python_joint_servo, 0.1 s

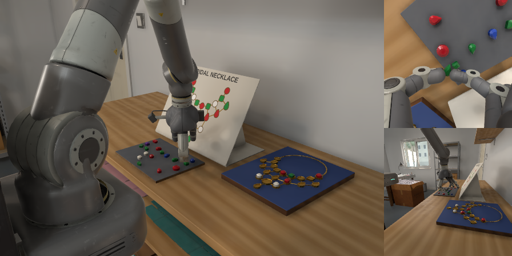R joints -20 32 11 113 -17 38 -25, 510 254 851, 5 6 -100, 64 77 7, 6, tips 0 -17 158, 30 115 165, 0 13 160, -30 115 165. Torso joints 726. Camera -102 -517 1324, 60 71 -36, 76 -65 -3
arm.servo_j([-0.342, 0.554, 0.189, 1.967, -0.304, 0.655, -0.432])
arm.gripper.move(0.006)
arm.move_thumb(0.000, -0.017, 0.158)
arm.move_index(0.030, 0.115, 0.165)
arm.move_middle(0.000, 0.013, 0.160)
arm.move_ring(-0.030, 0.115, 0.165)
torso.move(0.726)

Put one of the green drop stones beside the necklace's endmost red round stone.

arm.servo_j([-0.316, 0.472, 0.115, 2.103, -0.222, 0.586, -0.250])
arm.gripper.move(0.000)
arm.move_thumb(0.000, -0.015, 0.157)
arm.move_middle(0.000, 0.010, 0.159)
